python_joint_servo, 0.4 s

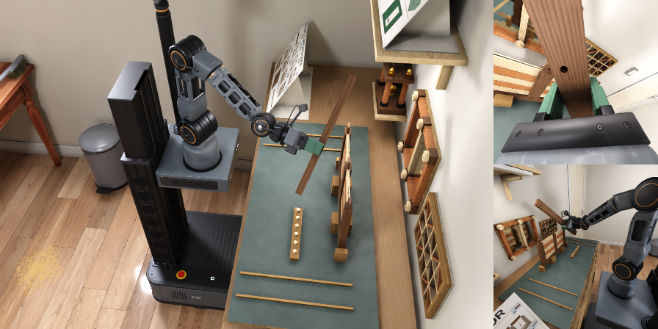R joints 29 -6 129 -34 -24 -18, 503 -200 330, 94 -27 -21, -4 -71 71, 44. Torso joints 502. Base. Camera 459 -1241 1322, -12 69 -72, 99 14 -3
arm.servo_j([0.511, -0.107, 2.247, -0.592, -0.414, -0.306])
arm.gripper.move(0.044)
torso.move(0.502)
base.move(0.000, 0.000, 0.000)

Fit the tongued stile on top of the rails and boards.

arm.servo_j([0.576, 0.226, 2.002, -0.742, -0.792, -0.886])
arm.gripper.move(0.035)
